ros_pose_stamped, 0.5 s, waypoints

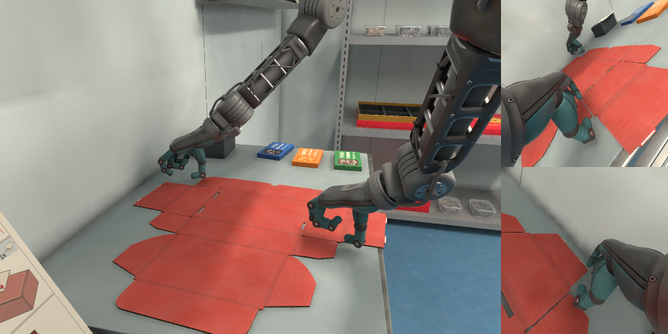R 337 -148 875, 19 8 -98, 91 37 21, 28, tips 16 17 107, 16 76 108, 6 44 75, -10 40 67. L -52 48 874, 20 -7 -98, -91 37 -21, 28, tips 16 -17 106, 16 -76 107, 6 -44 75, -10 -40 66. Base. Camera -61 703 1254, 23 -91 -35, -97 -24 0
right_pose: {position: {x: 0.3366, y: -0.1476, z: 0.8752}, orientation: {x: 0.557, y: 0.824, z: 0.086, w: 0.057}}
right_gripper: {position: 0.0279}
right_thumb: {thumb_x: 0.0164, thumb_y: 0.0172, thumb_z: 0.1068}
right_index: {index_x: 0.0162, index_y: 0.0764, index_z: 0.1077}
right_middle: {middle_x: 0.0059, middle_y: 0.0438, middle_z: 0.0747}
right_ring: {ring_x: -0.0100, ring_y: 0.0402, ring_z: 0.0666}
left_pose: {position: {x: -0.0519, y: 0.0476, z: 0.8743}, orientation: {x: -0.555, y: 0.825, z: -0.086, w: 0.062}}
left_gripper: {position: 0.0277}
left_thumb: {thumb_x: 0.0159, thumb_y: -0.0174, thumb_z: 0.1064}
left_index: {index_x: 0.0163, index_y: -0.0765, index_z: 0.1072}
left_middle: {middle_x: 0.0061, middle_y: -0.0437, middle_z: 0.0747}
left_ring: {ring_x: -0.0099, ring_y: -0.0399, ring_z: 0.0656}
base: {forward: 0.0000, left: 0.0000, turn_left: 0.000}

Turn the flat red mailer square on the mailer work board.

right_pose: {position: {x: 0.3356, y: -0.1458, z: 0.8658}, orientation: {x: 0.557, y: 0.824, z: 0.086, w: 0.058}}
right_thumb: {thumb_x: 0.0165, thumb_y: 0.0169, thumb_z: 0.1067}
right_index: {index_x: 0.0160, index_y: 0.0770, index_z: 0.1074}
right_middle: {middle_x: 0.0060, middle_y: 0.0438, middle_z: 0.0741}
right_ring: {ring_x: -0.0102, ring_y: 0.0398, ring_z: 0.0667}
left_pose: {position: {x: -0.0500, y: 0.0458, z: 0.8650}, orientation: {x: -0.550, y: 0.829, z: -0.083, w: 0.062}}
left_gripper: {position: 0.0283}
left_thumb: {thumb_x: 0.0165, thumb_y: -0.0177, thumb_z: 0.1067}
left_index: {index_x: 0.0163, index_y: -0.0766, index_z: 0.1073}
left_middle: {middle_x: 0.0061, middle_y: -0.0436, middle_z: 0.0738}
left_ring: {ring_x: -0.0099, ring_y: -0.0399, ring_z: 0.0664}
base: {forward: 0.0000, left: 0.0001, turn_left: 0.000}
